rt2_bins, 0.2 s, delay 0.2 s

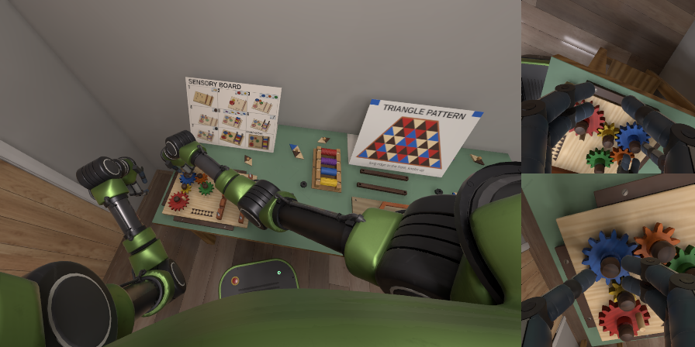R 576 243 76, 0 0 -100, -45 -90 0, 26, tips 0 -22 145, 12 22 147, -12 21 146. L 507 379 126, 0 0 -100, 100 0 0, 27, tips 0 22 145, 12 -22 146, -12 -21 146. Base. Camera 98 -9 838, 48 -8 -88, -16 -99 0

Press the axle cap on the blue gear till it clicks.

0 128 128 128 128 128 128 225 128 130 128 128 127 128 128 126 128 128 128 128 128 128 128 201 128 128 128 128 128 128 128 128 128 128 128 128
